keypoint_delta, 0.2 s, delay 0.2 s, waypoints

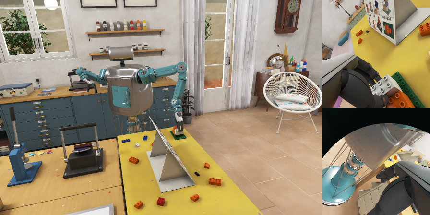R -714 466 1946, 0 100 -1, 86 0 -50, 96, tips 15 -12 123, 21 106 124, 4 106 125. L 108 692 1450, -1 100 -2, -26 2 97, 25, tips 14 -25 124, 22 -65 125, 4 -66 124. Base. Camera 756, -2 33 95, 100 5 0

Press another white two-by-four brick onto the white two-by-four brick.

R502498498499501501499501501t500500500i500500500 L500503500503499488496500516t502475493i499516495m500507498 B500500500
